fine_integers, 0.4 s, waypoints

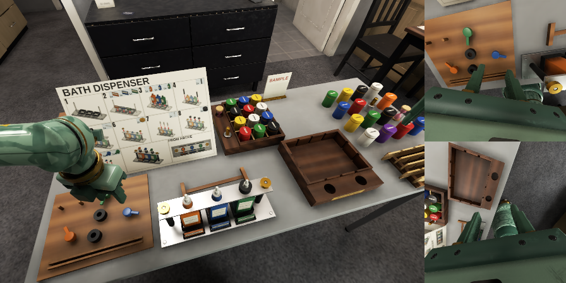R 416 -424 310, 1 1 -100, -71 -71 -1, 59. L 351 243 137, 0 1 -100, -14 -99 -1, 41. Base. Head 0 51. Camera 152 0 593, 63 0 -78, 0 -100 0
41551,-42354,31010,-28925,12023,-92,5898,35105,24293,13682,-31286,2133,-59,4135,0,0,0,-15,8892

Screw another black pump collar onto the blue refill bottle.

41546,-42354,31010,-28934,12028,-94,5898,34634,30585,8602,-29804,-9844,33,4134,0,11,-1,-23,8894
